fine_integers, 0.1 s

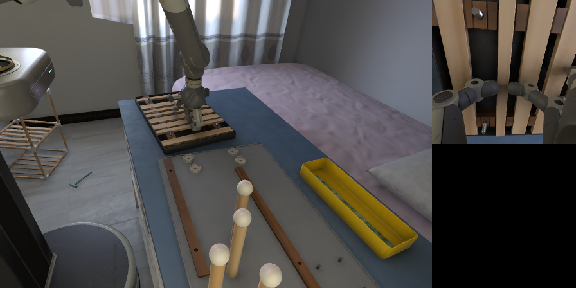R 577 219 816, -1 5 -100, -22 97 5, 12, tips 0 -21 158, 30 111 168, 0 15 160, -30 110 168. Base. Camera 406 -676 1366, 25 78 -57, 96 -25 7
57696,21854,81555,3514,-31116,-793,1240,0,-2054,15800,3034,11068,16782,0,1515,16050,-3034,10992,16783,0,0,0

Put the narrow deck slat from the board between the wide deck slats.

57754,21855,81201,3519,-31128,-795,0,0,-1911,15736,3034,11123,16710,0,1215,15921,-3034,10972,16797,13,2,0
